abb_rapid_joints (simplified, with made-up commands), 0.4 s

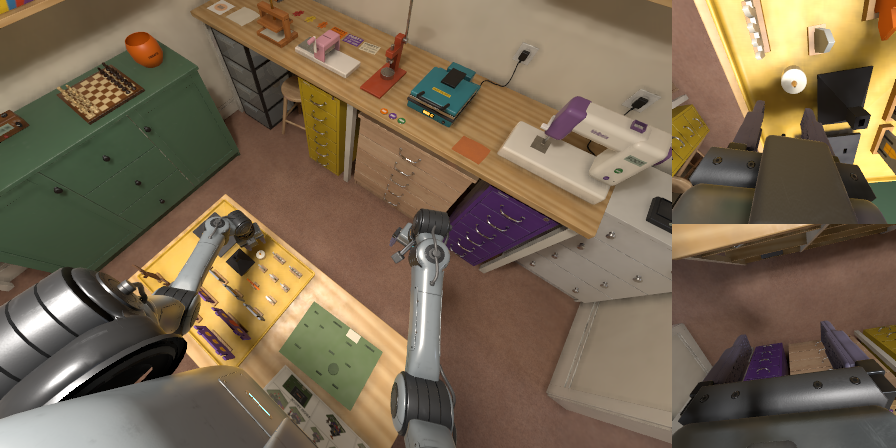R joints 26 -13 -24 68 -1 -97 28, 531 11 311, 0 0 -100, 0 100 0, 94. L joints -9 16 32 65 -38 -60 -107, 269 515 77, 0 0 -100, -94 34 0, 52. Torso joints 724. Base. Head 39 66. Camera 206 37 1054, 32 26 -91, 63 -78 0
T_ROB_R: MoveAbsJ [26.2,-13.1,-24.4,68.0,-0.7,-97.1,28.2], v10, fine, tool0;
T_ROB_R: g_MoveTo 94.0;
T_ROB_L: MoveAbsJ [-9.2,15.8,31.6,64.9,-37.6,-59.7,-106.6], v10, fine, tool0;
T_ROB_L: g_MoveTo 51.6;
Set_torso [724.2];
Set_base [0.0,0.0,0.0];
Set_head [38.7,65.9];

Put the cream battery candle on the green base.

T_ROB_L: MoveAbsJ [-11.5,18.2,27.6,66.3,-41.6,-56.8,-114.9], v40, fine, tool0;
Set_base [-0.1,0.0,0.0];
